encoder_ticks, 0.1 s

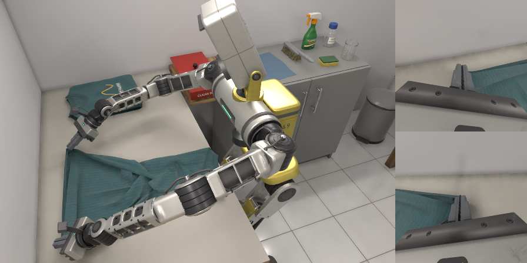R joints 48 44 -46 76 -124 37 4, 669 -289 836, 79 24 -56, 29 -96 0, 2. L joints 99 19 -144 56 -138 -7 84, 725 151 853, 74 -40 -54, -48 -88 0, 2. Torso joints 330. Base. Camera 479 738 1748, -24 -69 -68, -94 34 -1
2597,2549,1525,2909,639,2474,2093,2,3178,2261,414,2688,480,1968,3006,2,330,0,0,2048

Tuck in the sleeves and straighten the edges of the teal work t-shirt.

2612,2539,1527,2916,613,2497,2122,1,3207,2224,388,2687,506,1980,3039,3,330,0,0,2048
